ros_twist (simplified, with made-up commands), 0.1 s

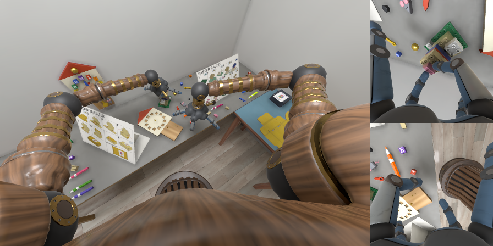R 482 -150 159, 0 0 -100, -87 50 0, 71, tips 0 -45 179, 146 0 158, 0 45 179, -146 0 157. L 832 33 115, 44 -15 -89, -84 29 -46, 21, tips 0 18 176, 140 0 163, 0 -22 179, -145 0 159. Base. Camera 97 -13 857, 49 -9 -87, -18 -98 0

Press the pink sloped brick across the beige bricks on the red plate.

right_twist: {linear: {x: 0.001, y: -0.003, z: -0.001}, angular: {x: 0.00, y: 0.00, z: 0.00}}
right_gripper: {position: 0.071}
right_thumb: {thumb_x: 0.000, thumb_y: 0.000, thumb_z: 0.000}
right_index: {index_x: 0.000, index_y: 0.000, index_z: 0.000}
right_middle: {middle_x: 0.000, middle_y: 0.000, middle_z: 0.000}
right_ring: {ring_x: 0.000, ring_y: 0.000, ring_z: 0.000}
left_twist: {linear: {x: -0.011, y: 0.003, z: -0.011}, angular: {x: 0.00, y: 0.00, z: 0.00}}
left_gripper: {position: 0.057}
left_thumb: {thumb_x: 0.000, thumb_y: 0.000, thumb_z: 0.000}
left_index: {index_x: 0.000, index_y: 0.000, index_z: 0.000}
left_middle: {middle_x: 0.000, middle_y: 0.000, middle_z: 0.000}
left_ring: {ring_x: 0.000, ring_y: 0.000, ring_z: 0.000}
cmd_vel: {linear: {x: 0.000, y: 0.000}, angular: {z: 0.00}}
